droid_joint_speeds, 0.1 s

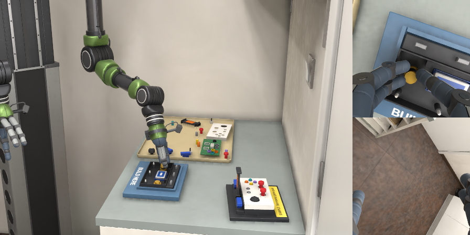R joints 0 -35 130 0 -99 0, 310 -221 1003, 58 0 -82, 82 0 58, 126, tips 0 -75 146, 12 74 147, -12 74 147. L joints 1 -7 90 13 -51 135, 463 240 881, 0 24 -97, 83 -55 -13, 10, tips 0 15 146, 12 -10 146, -12 -14 146. Torso joints 823. Base. Camera 1600 -653 1534, -73 61 -32, 64 77 0

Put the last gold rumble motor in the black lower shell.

[0.00, 0.00, 0.00, 0.00, 0.00, 0.00, 0.00, 0.000, 0.000, 0.000, 0.000, 0.000, 0.000, 0.000, 0.000, 0.000, 0.01, 0.00, -0.01, 0.01, 0.01, -0.01, 1.00, 0.000, 0.000, 0.000, 0.000, 0.000, 0.000, 0.000, 0.000, 0.000, 0.000, 0.000, 0.000, 0.00]
